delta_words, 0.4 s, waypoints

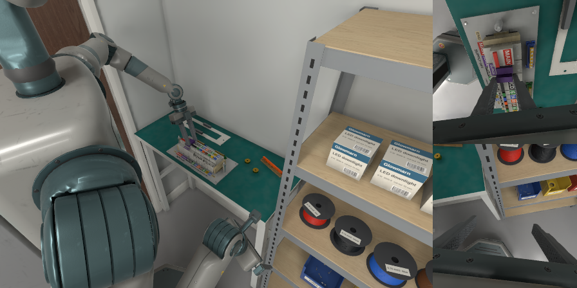R 80 750 364, 35 88 33, 51 12 -85, 128. L -162 795 946, 22 94 -28, 67 6 74, 36. Base. Camera 883, -3 66 75, 100 5 0

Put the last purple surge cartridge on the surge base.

R right 1 away 3 tipaway 0 L right 1 down 4 away 2 tipaway 0 close 13 B500500500
